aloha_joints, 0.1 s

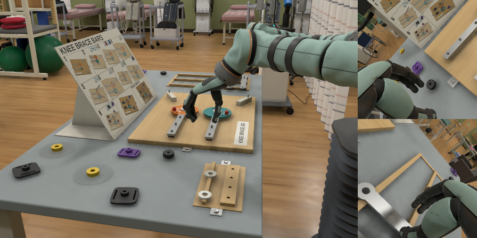R joints 43 77 -12 104 88 -85 54, 588 -390 50, 0 0 -100, 100 0 0, 34, tips 12 16 104, 18 62 105, 3 63 105. L joints 98 90 -72 109 96 -71 66, 597 307 118, 1 0 -100, -100 4 -1, 38, tips 13 -14 105, 21 -64 105, 6 -65 106. Torso joints 118. Base. Camera 482 1092 432, 21 -90 -37, -98 -22 -1
[1.708, 1.577, -1.258, 1.908, 1.684, -1.245, 1.158, 0.47, 0.013, -0.014, 0.105, 0.021, -0.064, 0.105, 0.006, -0.065, 0.106, 0.748, 1.347, -0.205, 1.812, 1.543, -1.486, 0.945, 0.42, 0.012, 0.016, 0.104, 0.018, 0.062, 0.105, 0.003, 0.063, 0.105, 0.118, 0.000, 0.000, 0.000]

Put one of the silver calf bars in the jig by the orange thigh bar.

[1.653, 1.712, -1.242, 1.918, 1.740, -1.177, 1.019, 0.48, 0.013, -0.014, 0.105, 0.020, -0.064, 0.105, 0.006, -0.065, 0.106, 0.749, 1.347, -0.207, 1.812, 1.542, -1.487, 0.946, 0.42, 0.012, 0.016, 0.104, 0.018, 0.062, 0.105, 0.003, 0.063, 0.105, 0.118, 0.000, 0.000, 0.000]
